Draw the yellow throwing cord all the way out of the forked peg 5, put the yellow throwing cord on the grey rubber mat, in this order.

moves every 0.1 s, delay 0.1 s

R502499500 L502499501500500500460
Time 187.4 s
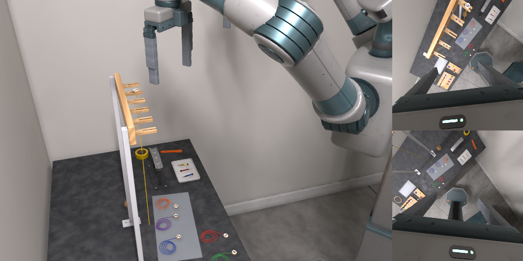C532 R532589570500600500557500583128e608539604 L480595473500600500556500583128e540549416

L500500505500500500460
L498502511500499500460
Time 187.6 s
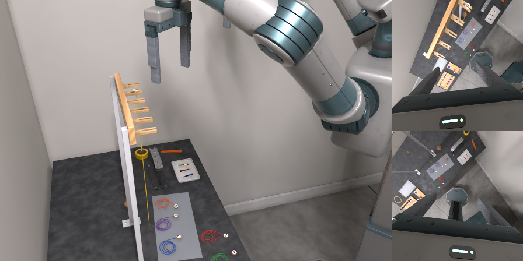C532 R532589570500600500557500582128e608539604 L480595474500600500556500583088e540549416

L492507524500497500460
L485512538500495500467
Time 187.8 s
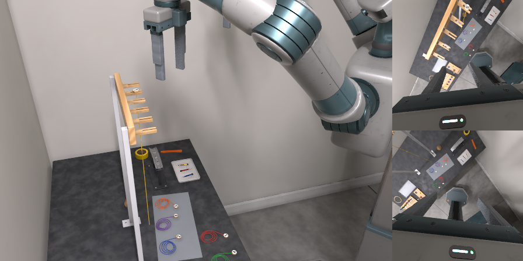C532 R532589569500600500557500582128e608539604 L479596476500600500556500583048e539548419

R502500502 L479517549500493500500
R502500502 L476520556500492501500e468502547
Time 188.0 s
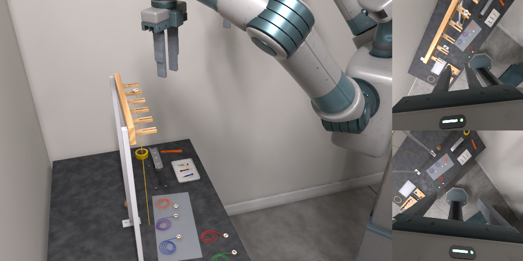C532 R532589569500600500557500582128e608539604 L477598482500600500553500585040e537548422

L474523558500491501500e462512546
L472525557500491501500e459519546
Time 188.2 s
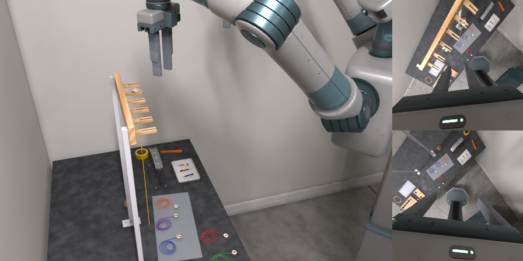C532 R532589570500600500557500582128e608540604 L471602494500600499548501588040e530548433

L471527555501489501500e459523547
L469529552501488501500e460527547
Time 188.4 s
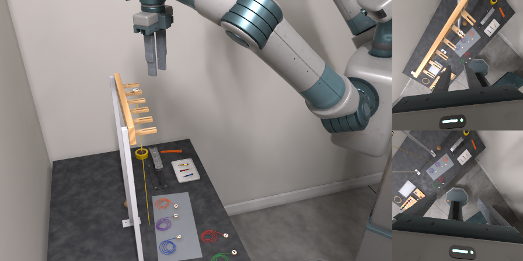C532 R532589570500600500557500582128e608539604 L466607503500600499543501590040e523551441

L469531545501486501500e464528545
L470531536501486501500
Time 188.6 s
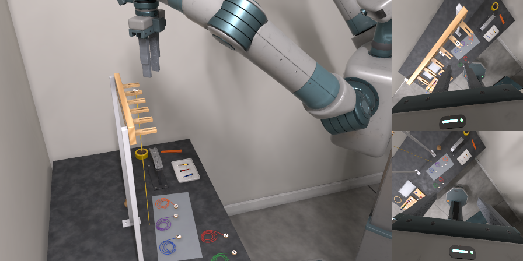C532 R532589570500600500557500582128e608539604 L462611509500600499538501592040e520553445

L475528524501488501500
L482521513501492501500
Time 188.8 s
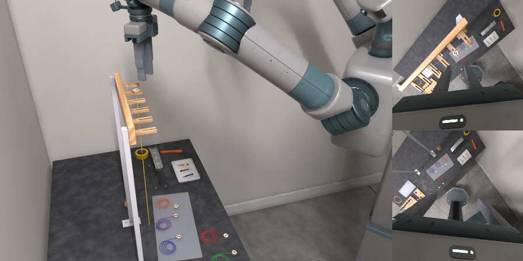C532 R532589570500600500557500582128e608539604 L455618516500600499529500596040e513559454

L489512504
L496505500
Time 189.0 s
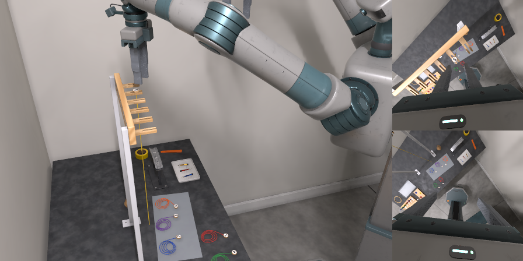C532 R532589570500600500557500582128e609539604 L452621518500600500526500597040e512560456

hold
hold
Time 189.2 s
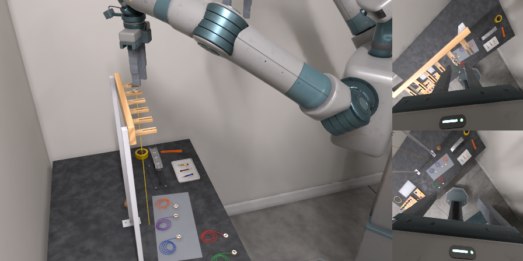C532 R532589570500600500557500582128e609539604 L452621517500600500525500597040e512560456

L502499501
hold
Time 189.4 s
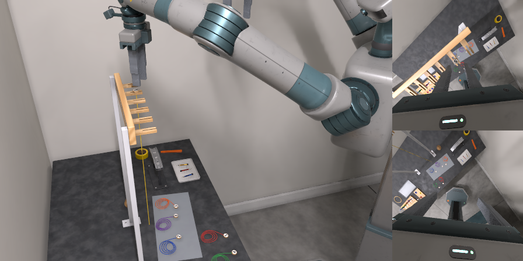C532 R532589570500600500557500582128e609539604 L452621517500600500525500597040e512560456

hold
hold
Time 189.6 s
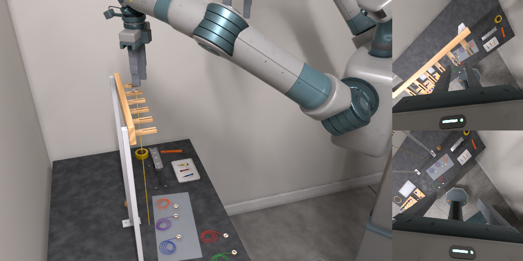C532 R532589570500600500557500582128e608539604 L452621518500600500525500597040e512560456

L503498500
L504497501
L504497501
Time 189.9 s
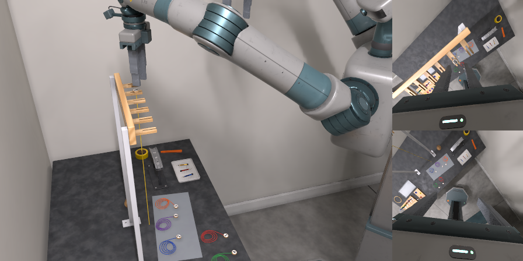C532 R532589570500600500557500582128e608539604 L452621517500600500525500597040e512560456

hold
hold
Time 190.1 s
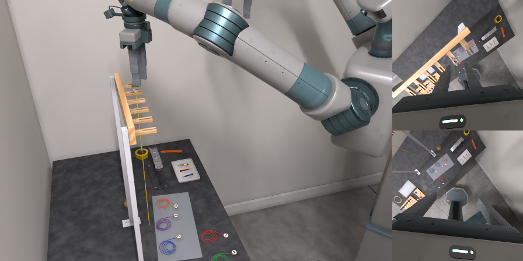C532 R532589570500600500557500582128e608539604 L452621518500600500525500597040e512560456

hold
L497506499500499500500
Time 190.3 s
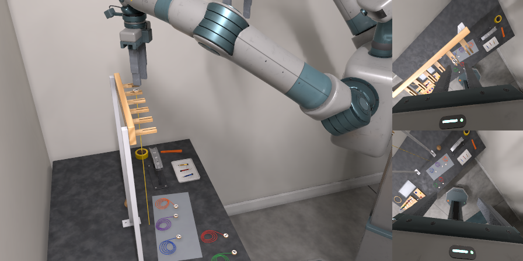C532 R532589570500600500557500583128e608539604 L452621518500600500525500597040e512560456

L492513498
L491519497499498500500
